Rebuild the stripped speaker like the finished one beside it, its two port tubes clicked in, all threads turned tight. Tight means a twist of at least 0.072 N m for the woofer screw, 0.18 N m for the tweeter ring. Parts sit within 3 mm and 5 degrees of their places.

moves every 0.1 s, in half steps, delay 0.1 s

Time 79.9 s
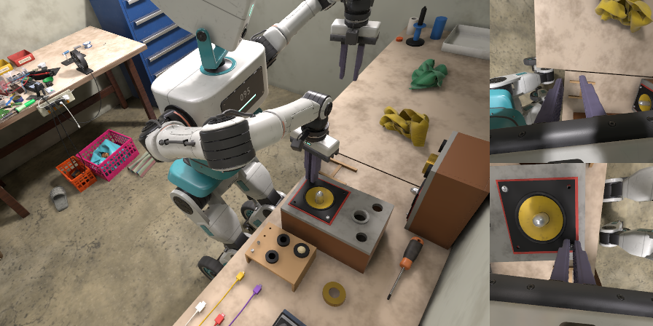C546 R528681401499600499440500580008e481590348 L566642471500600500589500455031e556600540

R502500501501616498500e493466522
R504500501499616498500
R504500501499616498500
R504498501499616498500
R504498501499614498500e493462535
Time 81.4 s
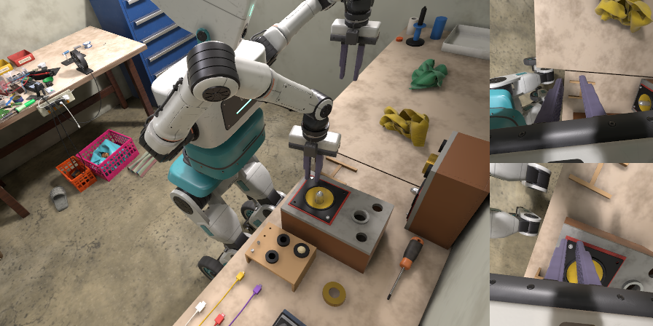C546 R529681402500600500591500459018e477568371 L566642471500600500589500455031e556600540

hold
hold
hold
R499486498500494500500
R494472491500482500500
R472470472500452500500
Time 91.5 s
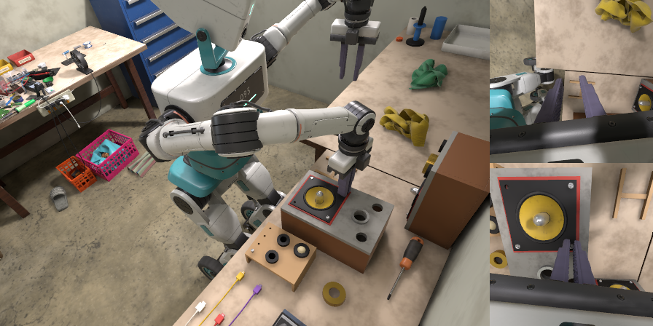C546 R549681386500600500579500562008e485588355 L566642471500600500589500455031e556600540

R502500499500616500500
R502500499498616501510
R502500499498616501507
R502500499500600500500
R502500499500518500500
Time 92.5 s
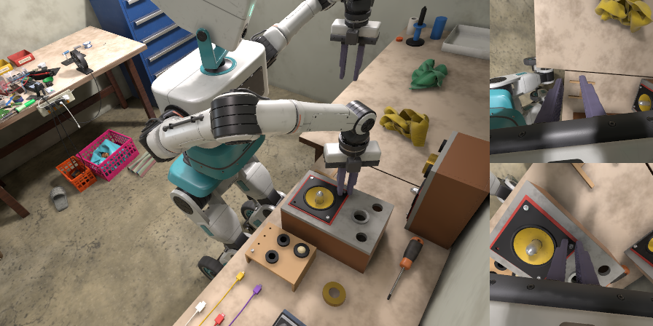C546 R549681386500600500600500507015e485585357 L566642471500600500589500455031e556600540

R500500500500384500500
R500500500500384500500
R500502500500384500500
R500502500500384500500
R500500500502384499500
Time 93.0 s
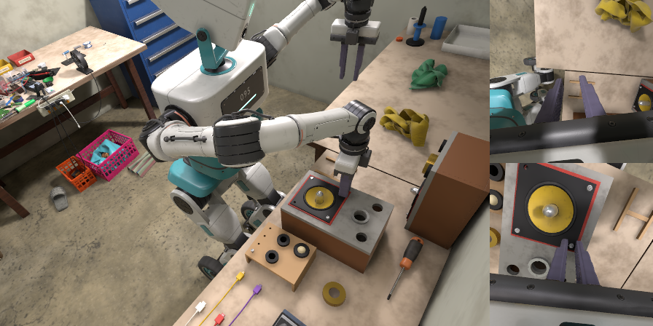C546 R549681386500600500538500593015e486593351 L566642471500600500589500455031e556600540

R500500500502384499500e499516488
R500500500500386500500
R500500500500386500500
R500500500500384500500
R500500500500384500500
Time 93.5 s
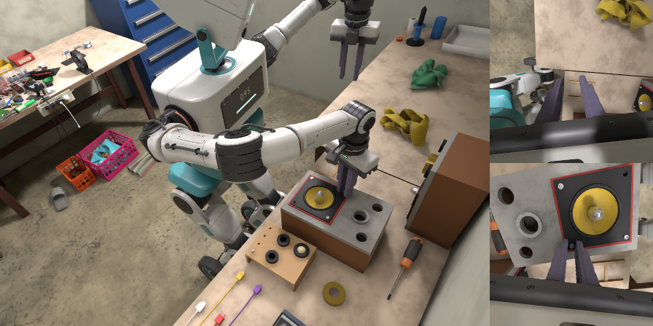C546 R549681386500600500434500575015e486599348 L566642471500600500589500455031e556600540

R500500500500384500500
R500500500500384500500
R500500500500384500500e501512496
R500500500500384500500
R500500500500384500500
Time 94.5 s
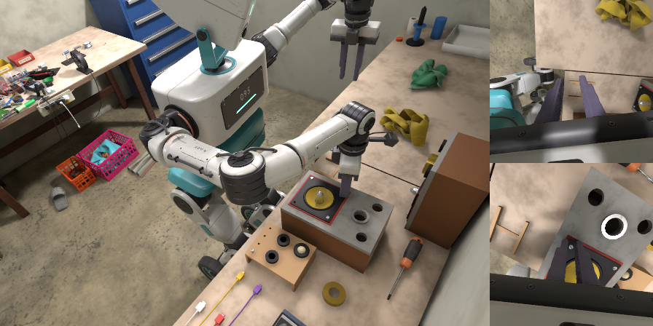C546 R549681386500600500482500402015e486609344 L566642471500600500589500455031e556600540

R501500502500434500500
R499500498500478500500
hold
hold
R500500500500500500500
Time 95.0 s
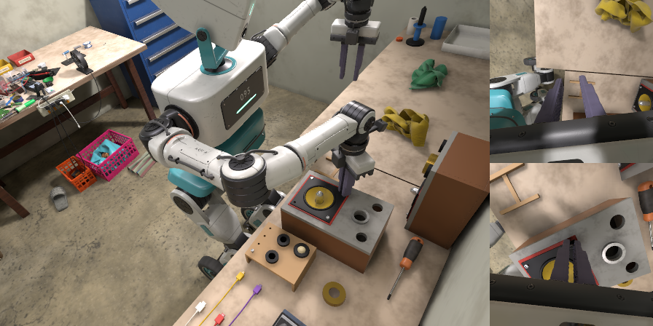C546 R549681386500600500533500406008e487610344 L566642471500600500589500455031e556600540

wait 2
R500500500500550500500
R499500498500600500500
R500500500500614500500e499482504
R500500500500614500500
R500500500500616500500
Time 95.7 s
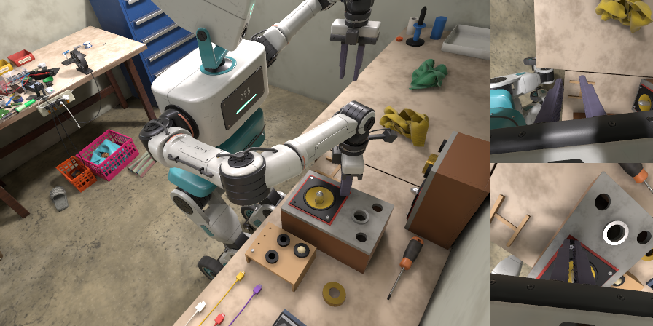C546 R549681386500600500475500403008e486608344 L566642471500600500589500455031e556600540

R500500500500616500500
R500500500500616500500
R500500500500616500500e500482506
R501500502500616500500
R501500502500616500500
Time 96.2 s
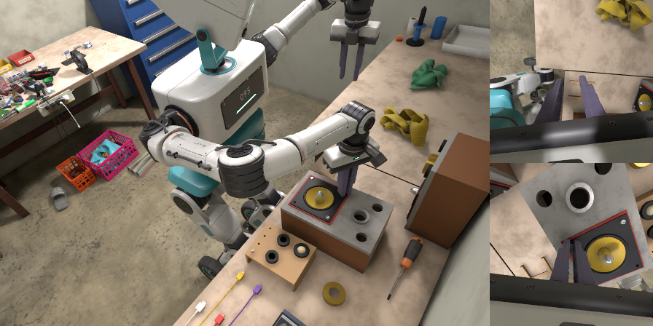C546 R549681386500600500402500480008e486604345 L566642471500600500589500455031e556600540

R501500502500616500500e498478509
R502500501500616500500
R502500501500616500500
R502500501499616498500
R502500501499616498500
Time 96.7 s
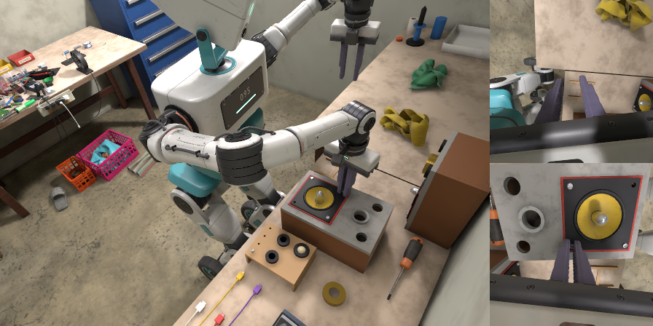C546 R548681386499600500439500579008e486599348 L566642471500600500589500455031e556600540

R502500501499616498500e497474513
R502500499499616498500
R502500499500616500500
R502500499500616500500
R502498499498616501500e499470521
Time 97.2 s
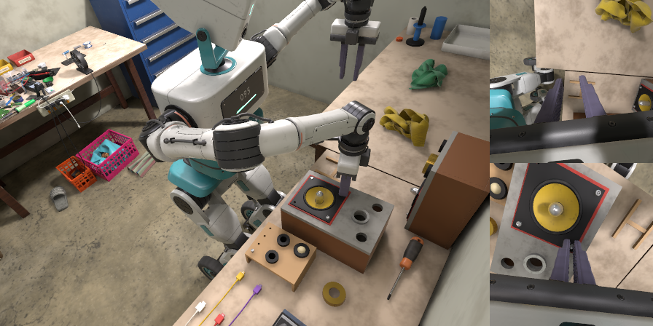C546 R548681386500600500545500590008e486593351 L566642471500600500589500455031e556600540

R502498499498616501500
R502498499498616499500
R501498498498616499500
R501498498500616500510
R501498498500616500507
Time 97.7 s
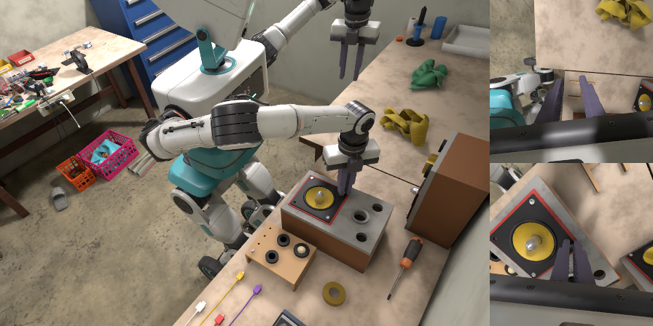C546 R549681386500600500600500499008e485586357 L566642471500600500589500455031e556600540

R501498498498600501500e500472533
R499498498498516501500
R499498498498428501500
R498502501500392500500
R500502500500384500500
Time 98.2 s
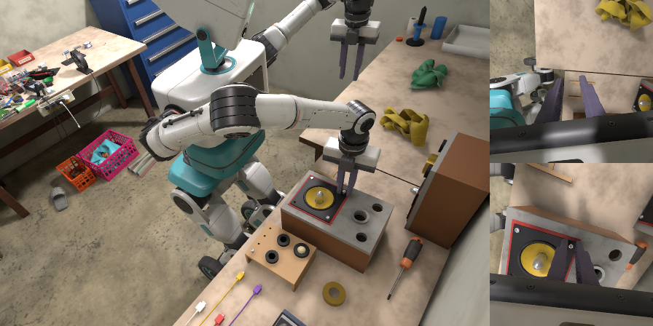C546 R549681386500600500593500463015e485583359 L566642471500600500589500455031e556600540

R500500500500384500500
R500500500500384500500
R500500500500384500500
R500500500500384500500
R500500500500384500500e501520487
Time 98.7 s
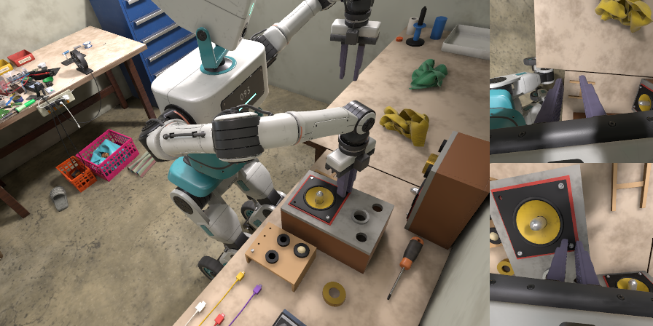C546 R549681386500600500574500567015e486591352 L566642471500600500589500455031e556600540

R500502500500384500500
R500502500500384500500
R500500500500384500500
R500500500500384500500
R500500500500384500500e500516492
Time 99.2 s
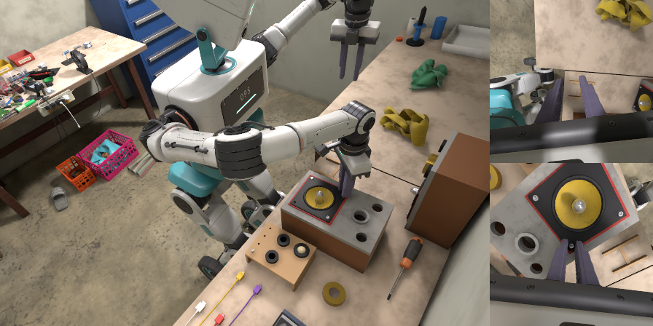C546 R549681386500600500472500596015e486598348 L566642471500600500589500455031e556600540

R500500500500384500500
R501500502501384502500
R500500500501384502500
R500500500500384500500
R500500500500384500500e498510494
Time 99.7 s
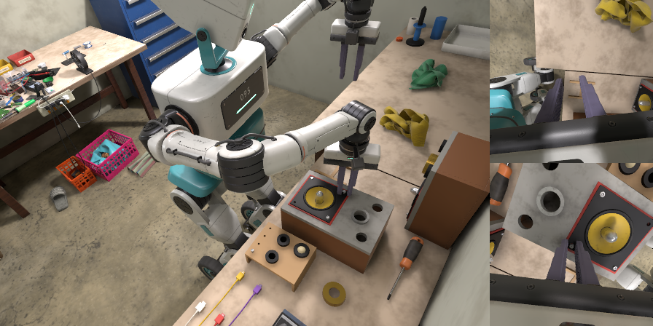C546 R549681386500600500401500517015e486603346 L566642471500600500589500455031e556600540

R500500500500384500500
R500500500500384500500
R500502500500384500500
R500502500500384500500
R500500500500384500500
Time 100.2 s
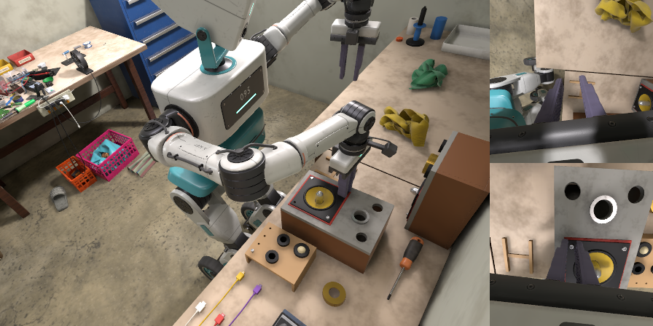C546 R549681386500600500441500419015e486608344 L566642471500600500589500455031e556600540

R500500500500384500500e502508499
R500500500500394500485
R500500500500434500500
hold
hold
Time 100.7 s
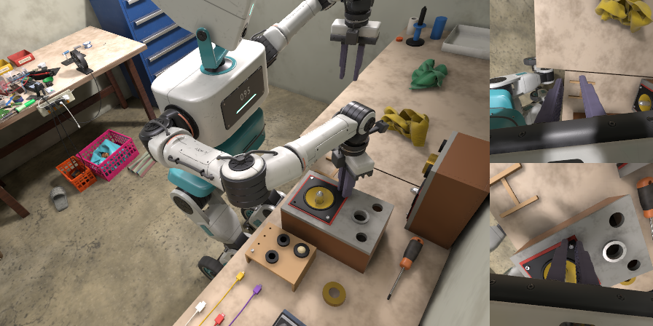C546 R549681386500600500532500405015e487611344 L566642471500600500589500455031e556600540

R500500500498500501500
hold
hold
hold
R500500500500550500500
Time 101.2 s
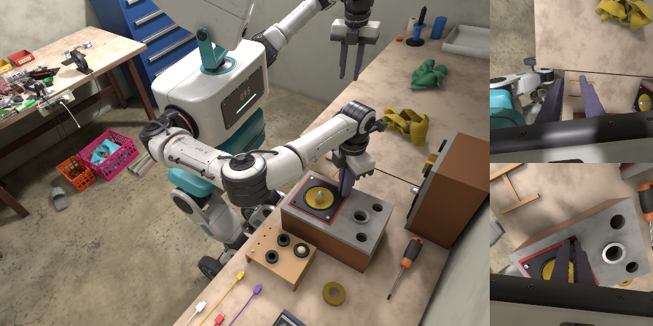C546 R549681386500600500533500406008e487611344 L566642471500600500589500455031e556600540

R500500500500600500500
R500500500500614500500e496486501
R500500500500614500500
R500500500500616500500
R500500500500616500500e499482504
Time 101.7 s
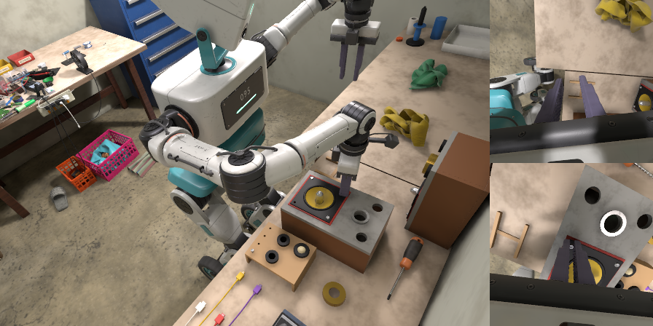C546 R549681386500600500454500411008e487608344 L566642471500600500589500455031e556600540

R500500500500616500500
R500500500500616500500
R500498500500616500500
R501498502500616500500
R501498502498616501500e501480510
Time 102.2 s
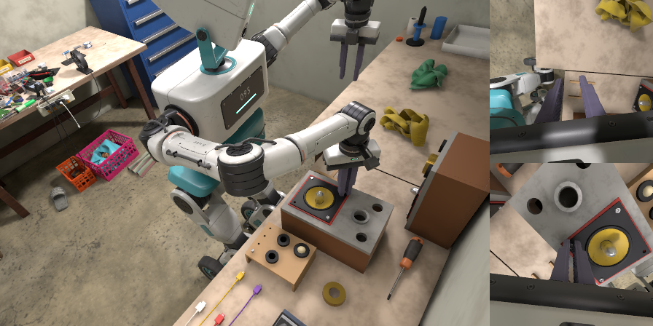C546 R549681386500600500400500502008e486604345 L566642471500600500589500455031e556600540

R502498501500616500500
R502498501500616500500e499476511
R502498501499616498500
R502498501499616498500
R502498499499616498500
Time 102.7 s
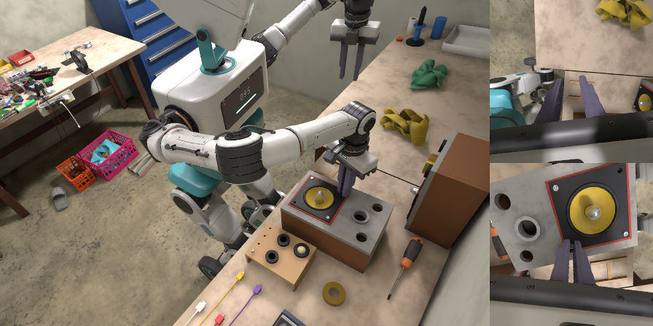C546 R548681386499600500458500591008e486599348 L566642471500600500589500455031e556600540

R502498499500616500500
R502498499500616500500e498472517
R502498499498616499500
R502498499498616499500
R502498499500616500500
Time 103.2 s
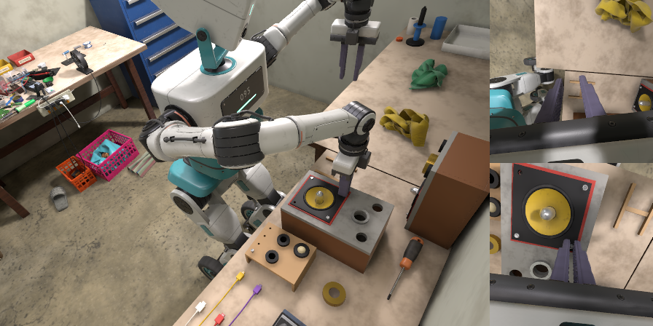C546 R548682386500600500563500577008e486592352 L566642471500600500589500455031e556600540

R502498499500616500500
R502498499498616501500
R502498499498616501510e500468531
R502498499500616500507
R501498498500600500500
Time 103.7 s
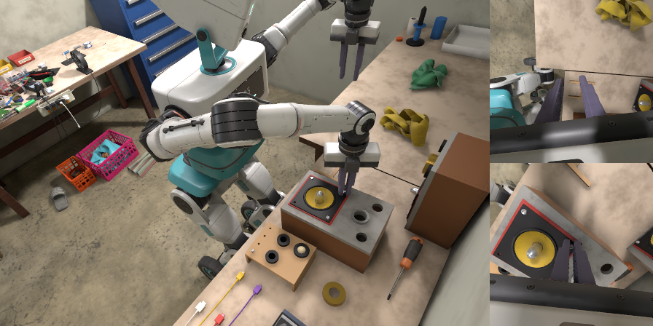C546 R549682386500600500597500477008e485585358 L566642471500600500589500455031e556600540

R500498500498518501500
R498500501498428501500
R498502499500390500500
R499502498500384500500
R500500500500384500500
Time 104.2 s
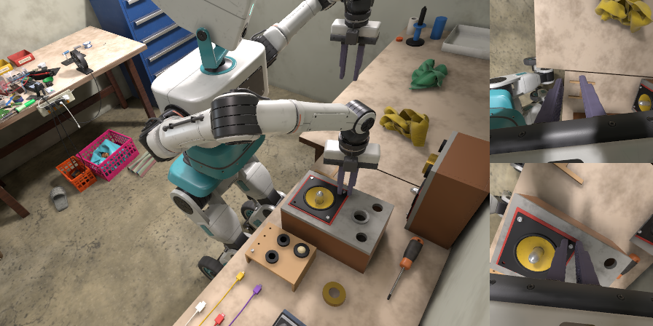C546 R549681386500600500599500484015e485586357 L566642471500600500589500455031e556600540

R500500500500384500500
R500500500500384500500
R500500500500384500500e500520485
R500500500500384500500
R500500500500384500500
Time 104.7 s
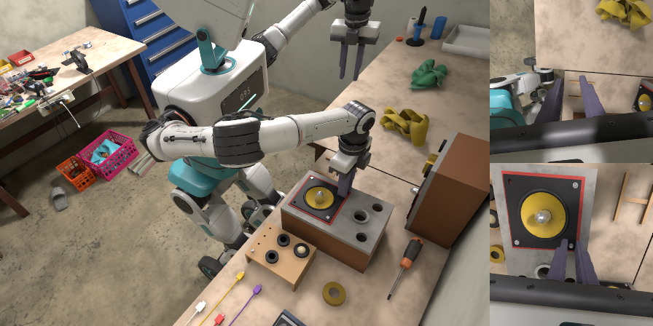C546 R549681386500600500557500582015e486593351 L566642471500600500589500455031e556600540

R500502500500384500500
R500500500500384500500
R500500500500384500500
R500500500500384500500e502516493
R500500500501384502500
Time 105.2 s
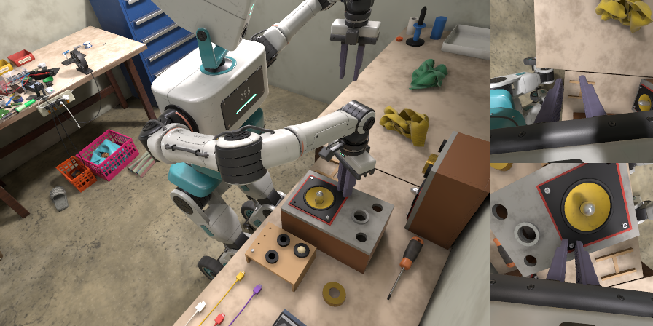C546 R549681386500600500451500587015e486600347 L566642471500600500589500455031e556600540

R500500500500384500500
R500500500500384500500
R500502500500384500500
R500500500500386500500e501510498
R498500501500384500500
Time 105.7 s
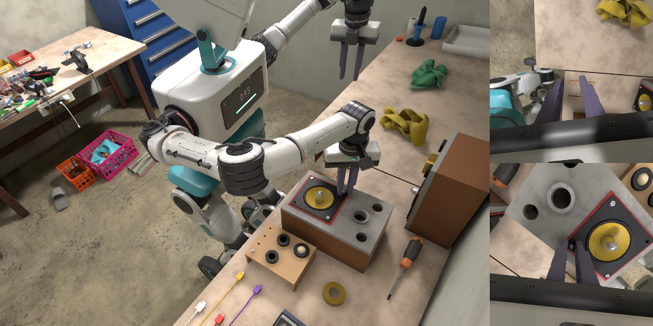C546 R549681386500600500400500495015e486605345 L566642471500600500589500455031e556600540

R500500500500384500500
R500500500500384500500
R500500500500384500500
R500500500498384501500
R501502502500384500500e502504501
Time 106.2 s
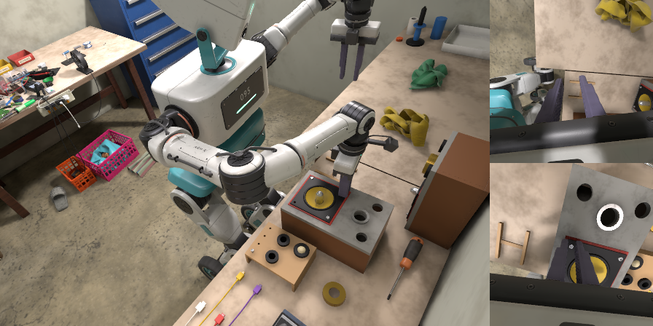C546 R549681386500600500461500408015e486609344 L566642471500600500589500455031e556600540

R500500500500392500485
R500498500500434500500
R500500500500478500500
hold
hold
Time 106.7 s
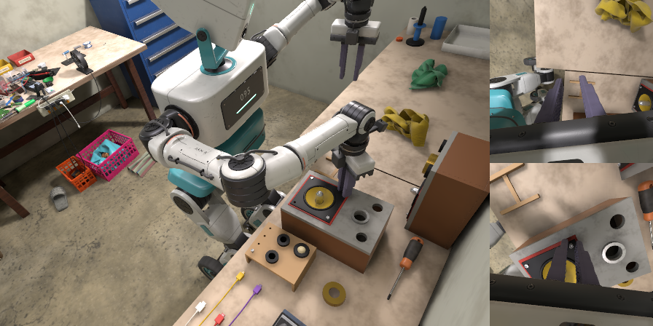C546 R549681386500600500533500406011e486610344 L566642471500600500589500455031e556600540

hold
hold
hold
R500502500500550500500
R500502500500598500500
R500502500500614500500
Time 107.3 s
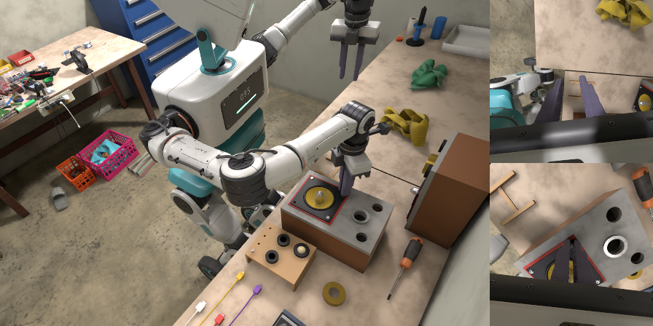C546 R549681386500600500507500400007e486610344 L566642471500600500589500455031e556600540

R500502500500616500500
R500502500500616500500
R500502500500616500500e500480506
R500502500500616500500
R500502500500616500500
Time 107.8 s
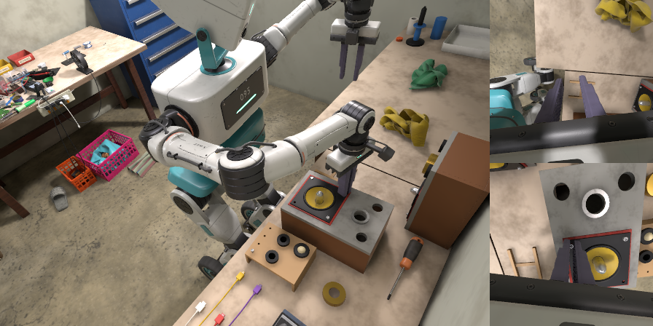C546 R549681386500600500414500449007e486606345 L566642471500600500589500455031e556600540

R500502500500616500500
R500502500500616500500
R501502502500616500500e498480507
R502502501500616500500
R502500501500616500500
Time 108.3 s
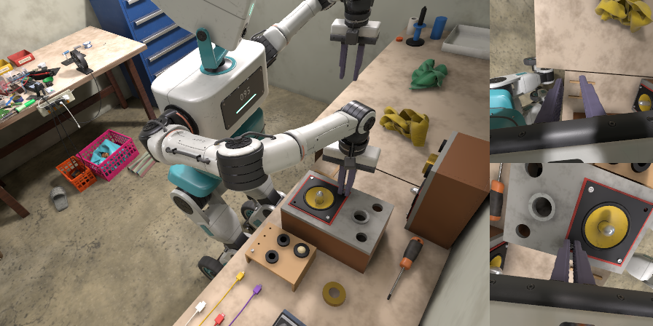C546 R549681386500600500417500555007e486602346 L566642471500600500589500455031e556600540

R502500499499616498500
R502500499499616498500
R502500499499616498500e499474513
R502500499500616500500
R502500499500616500500
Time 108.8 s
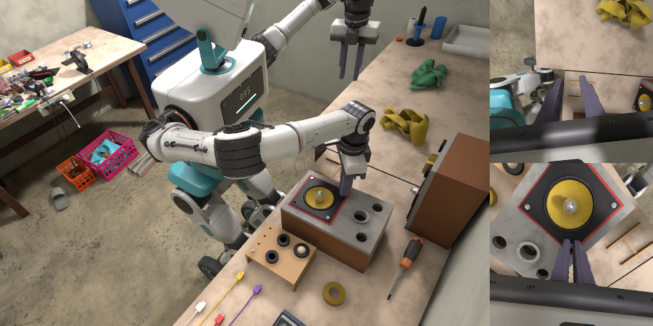C546 R548681386500600500513500599007e486597349 L566642471500600500589500455031e556600540

R502500499498616501500
R502500499498616501500
R502500499498616499500e497470521
R502500499498616499500
R502500499500616500500
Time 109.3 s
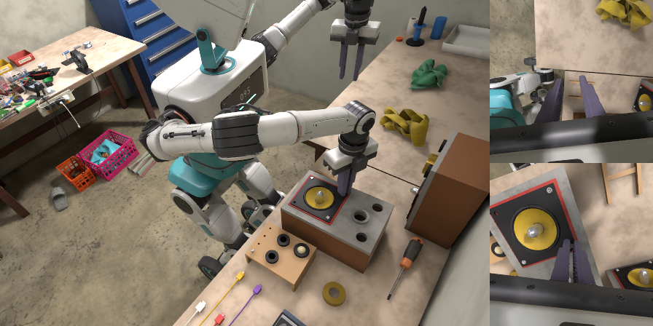C546 R549681386500600500595500532007e485590353 L566642471500600500589500455031e556600540

R502500499500616500500
R502500499500616500500e500470531
R502500499498608501511
R502500499498566501500
hold
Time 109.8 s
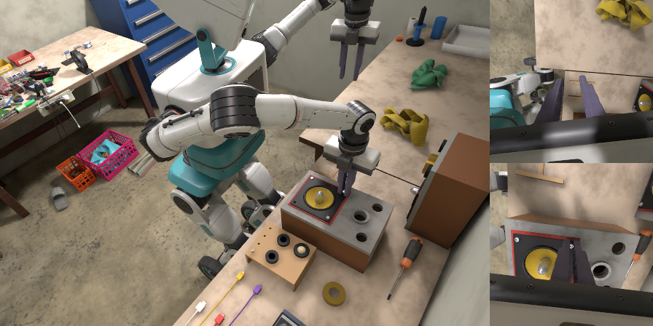C546 R549681386500600500575500434007e485583360 L566642471500600500589500455031e556600540

R500500500500502500500
R498502501
hold
hold
R500500500
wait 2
R500486500500496500500
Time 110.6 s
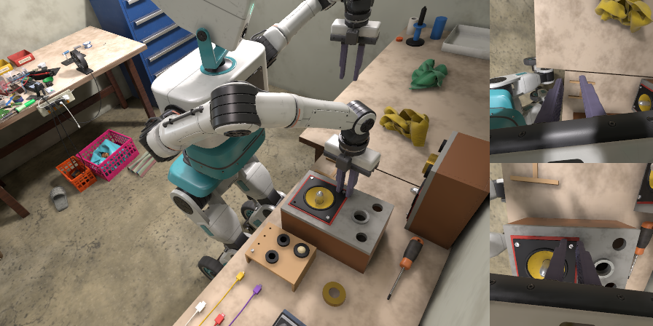C546 R549681386500600500573500432018e485582361 L566642471500600500589500455031e556600540

R493470498500486500500
R471458485500458500500
R445458473500428500500
R419468461500408500500
R401480454500398500500
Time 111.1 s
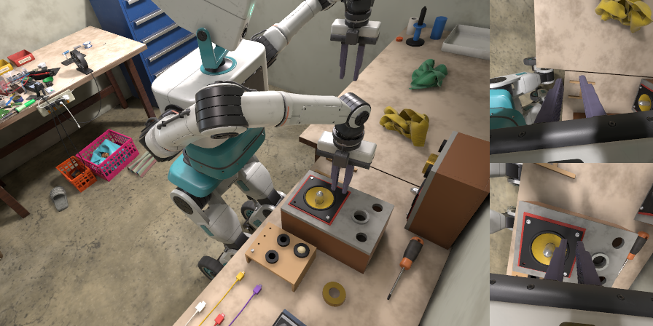C546 R542673383500600500591500458018e478579355 L567642471500600500589500455031e556600540

R396492449501392502500
R396498449501392502500
R394506449501392502500
R394512449499392502500e393538439
R396518449499392502500e394544451
